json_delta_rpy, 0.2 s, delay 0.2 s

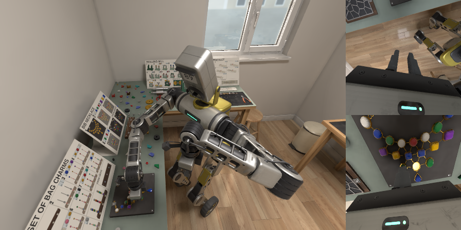R 507 48 46, 0 0 -100, -57 -82 0, 0. L 340 213 318, 0 -1 -100, -87 -49 1, 24. Base. Camera 601 447 877, -49 -61 -63, -78 63 -1

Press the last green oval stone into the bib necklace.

{"right": {"position": {"x": -1.1, "y": 1.3, "z": -7.3}}}
